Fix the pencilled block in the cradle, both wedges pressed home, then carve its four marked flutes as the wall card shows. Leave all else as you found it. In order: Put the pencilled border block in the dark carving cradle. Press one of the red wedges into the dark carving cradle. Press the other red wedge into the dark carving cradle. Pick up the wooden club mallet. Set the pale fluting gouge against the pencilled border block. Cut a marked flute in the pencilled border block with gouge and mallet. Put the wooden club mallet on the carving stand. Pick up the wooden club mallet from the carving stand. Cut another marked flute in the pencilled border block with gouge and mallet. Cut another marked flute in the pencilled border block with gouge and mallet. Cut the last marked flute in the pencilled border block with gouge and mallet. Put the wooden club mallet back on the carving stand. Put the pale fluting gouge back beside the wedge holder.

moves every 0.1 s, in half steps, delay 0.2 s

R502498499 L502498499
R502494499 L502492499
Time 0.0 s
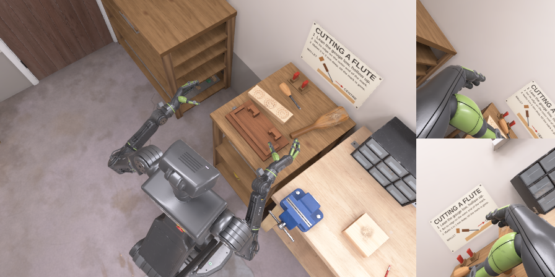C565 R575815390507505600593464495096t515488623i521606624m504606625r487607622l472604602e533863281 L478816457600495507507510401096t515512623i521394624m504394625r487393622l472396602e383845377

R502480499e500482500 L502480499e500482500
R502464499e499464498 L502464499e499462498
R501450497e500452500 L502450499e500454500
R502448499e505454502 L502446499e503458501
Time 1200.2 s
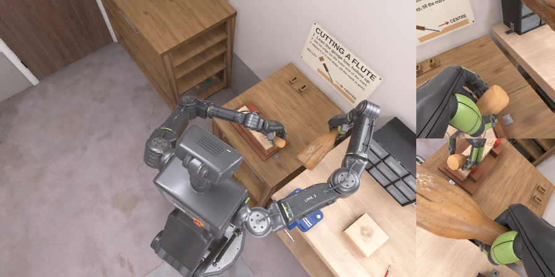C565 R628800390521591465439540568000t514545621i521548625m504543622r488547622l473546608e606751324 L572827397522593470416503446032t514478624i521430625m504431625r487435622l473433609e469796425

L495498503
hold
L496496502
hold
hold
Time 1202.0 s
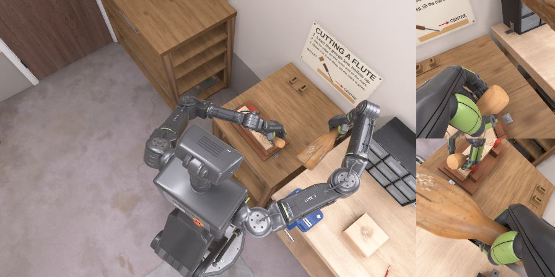C565 R628800390521591465439540568000t514545621i521548625m504543622r488547622l473546608e606751324 L572827397522593470416503446032t515478624i521430625m504431625r487435622l473433609e469796425

hold
L497500499
hold
hold
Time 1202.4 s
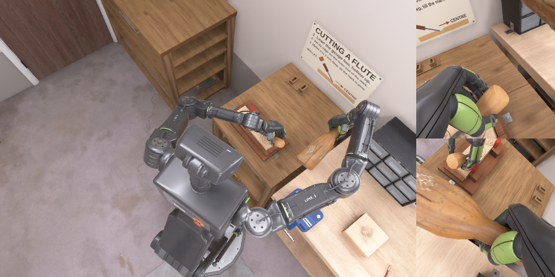C565 R628800390521591465439540568000t514545621i521548625m504543622r488547622l473546608e606751324 L571827397522593470416503446032t515478624i521430625m504431625r487435622l473433609e468796425

L497492499
L498488501
L498494501
L498502501
L497504499
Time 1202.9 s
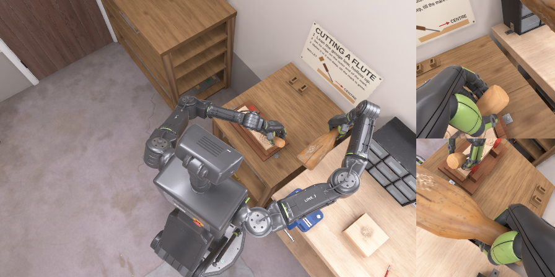C565 R628800390521591465439540568000t514545621i521548625m504543622r488547622l473546608e606751324 L572826397522593470416503446032t515478624i521430625m504431625r487435622l473433609e469796425

Lr500504498
hold
hold
R466528550509520500500 Lr501505498
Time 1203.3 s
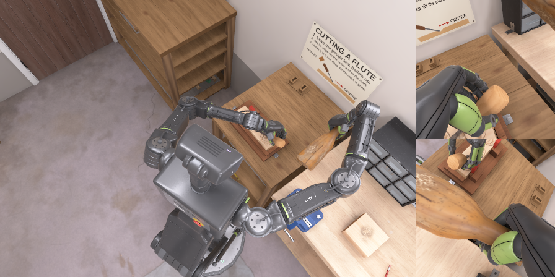C565 R628800390521591465439540568000t514545621i521548625m504543622r488547622l473546608e606751324 L572827397522593470416503446032t515478624i521430625m504432625r487435622l473433609e469796425

R437564602521540498500 L497498499
R418580622523546497500e486536537
R429562595520536499500e486526533
R508476477496494505500t511536478i495464474e502492495 Lm500512495r500504499
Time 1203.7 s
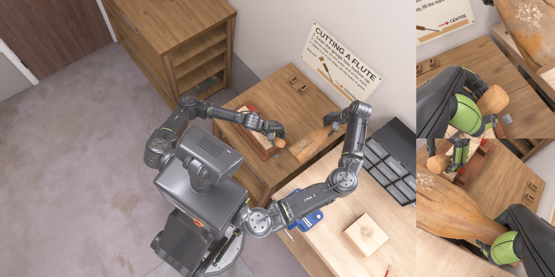C565 R622808400518593469449536578000t514545621i521548625m504543622r488547622l473546608e605755326 L572827397522593470416503446032t515478624i521430625m504432625r487436621l473433609e469796425

R586398372475460509500t511538477i496468476e511462469 Lt510461486i500515496m500511496r500504499
R590400372477466508500t511536478i495466475e510462472 Lt508461486i500516495m500510497
R536452435489484508500t510535479m501493496
Lt502463486i499520494
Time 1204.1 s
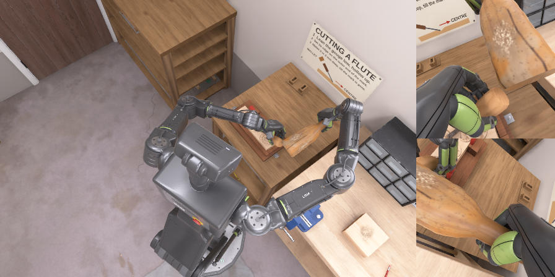C565 R624806399520593468447538576000t514545621i521548625m504543621r488547622l473547608e605754326 L572827398523593470416503446032t513479624i521431625m504432625r487436621l473433609e469796425

R491492505i495464474
hold
Lt502463486r501504499
hold
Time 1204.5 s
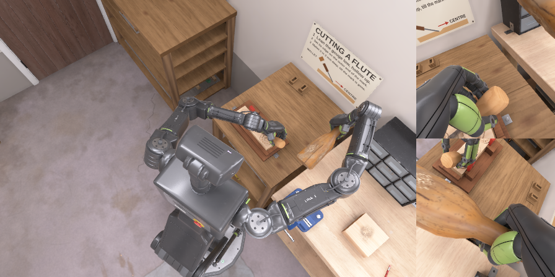C565 R630801391520592466441539571000t515545621i522548625m505543622r488547622l473547608e605752324 L572827397522593470416503446032t513478624i520430625m504432625r487435621l473433609e469796425

Lt501463486
L497496495
L498498496
L496498497
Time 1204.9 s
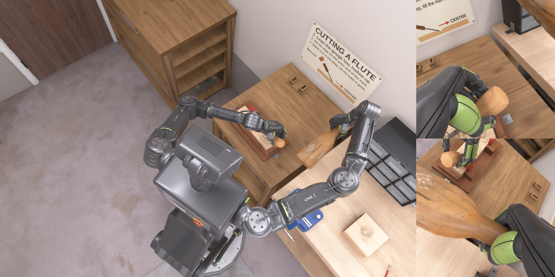C565 R630801391520592466441540571000t515545621i522548625m505543622r488547622l473547608e606752324 L572827397522593470416503446032t511478624i520431625m504431625r487434622l473433609e469796425

hold
Lt502464487m501512496r501506498
hold
L497494499500498500500
